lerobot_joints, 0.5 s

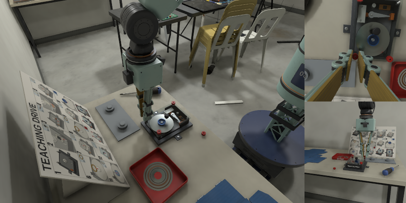R joints 14 57 76 0 48 -11, 949 -226 853, 0 0 -100, 6 100 0, 15. Torso joints 130. Base. Camera 1180 197 1360, -39 -62 -68, -84 55 -3
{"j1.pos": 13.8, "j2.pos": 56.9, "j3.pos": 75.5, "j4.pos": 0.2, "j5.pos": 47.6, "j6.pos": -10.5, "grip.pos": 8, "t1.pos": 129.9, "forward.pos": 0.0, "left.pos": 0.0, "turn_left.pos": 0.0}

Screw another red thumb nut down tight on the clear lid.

{"j1.pos": 13.8, "j2.pos": 56.7, "j3.pos": 75.9, "j4.pos": 0.1, "j5.pos": 47.3, "j6.pos": 37.0, "grip.pos": 4, "t1.pos": 130.0, "forward.pos": -0.1, "left.pos": 0.1, "turn_left.pos": 0.0}
